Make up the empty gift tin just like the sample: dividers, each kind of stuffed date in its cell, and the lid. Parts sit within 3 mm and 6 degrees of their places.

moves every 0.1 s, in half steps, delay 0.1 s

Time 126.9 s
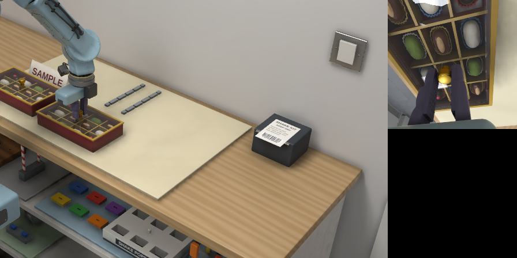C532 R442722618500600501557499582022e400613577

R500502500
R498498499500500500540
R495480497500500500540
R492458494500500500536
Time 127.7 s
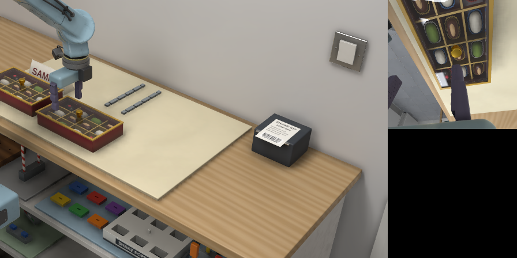C532 R438705615501600501557499582072e390609570

R493422492
R497442496
R500470500
hold
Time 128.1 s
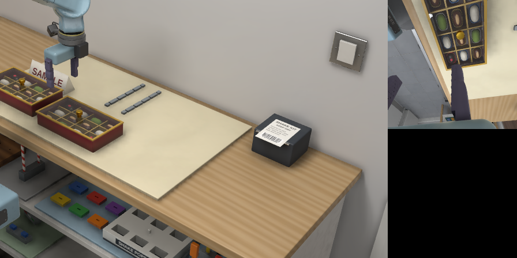C532 R437690614501600501557499582072e380607563

hold
hold
hold
hold
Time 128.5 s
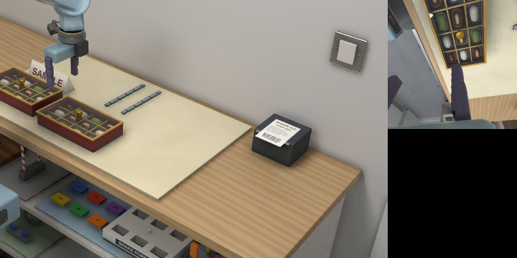C532 R437690614500600500557499582072e380607563

hold
hold
hold
hold
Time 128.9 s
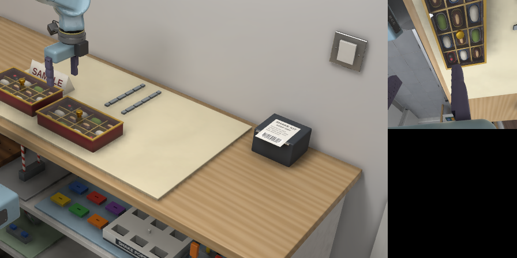C532 R437690614500600500557499582072e380607563

done
